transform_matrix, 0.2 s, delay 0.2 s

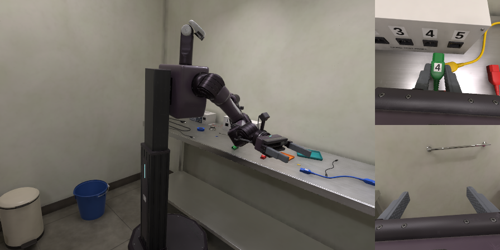R 82 -689 256, 2 -100 -7, -100 -2 2, 110. L 633 92 72, 63 15 -76, 23 -97 0, 25. Base. Camera -545 -1058 506, 50 83 -26, 86 -50 6
right matrix: 0.024 -0.999 0.023 0.082 -0.071 -0.024 -0.997 -0.689 0.997 0.022 -0.071 0.256; gripper: 0.110
left matrix: 0.744 0.231 0.627 0.633 0.177 -0.973 0.149 0.092 0.645 0.000 -0.765 0.072; gripper: 0.025
base: 0.000 0.000 0.000

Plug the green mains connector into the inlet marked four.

right matrix: 0.023 -0.999 0.023 0.083 -0.070 -0.025 -0.997 -0.689 0.997 0.021 -0.070 0.256
left matrix: 0.734 0.263 0.626 0.637 0.198 -0.965 0.173 0.106 0.649 -0.003 -0.760 0.066; gripper: 0.000
